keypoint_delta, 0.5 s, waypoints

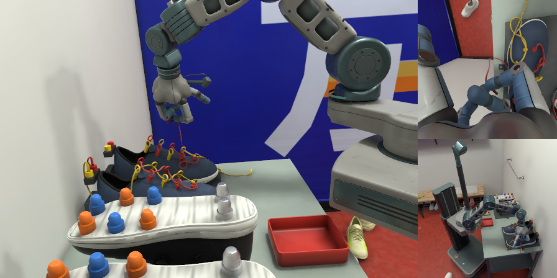R -116 276 912, -2 94 34, -74 21 -64, 83, tips 0 -126 136, 7 0 132, 0 -24 98, -8 0 132. Base. Camera 433, -2 34 94, 100 7 0

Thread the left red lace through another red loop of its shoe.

R489527464422494522492496480t500500500i495500496m500500500r505500496
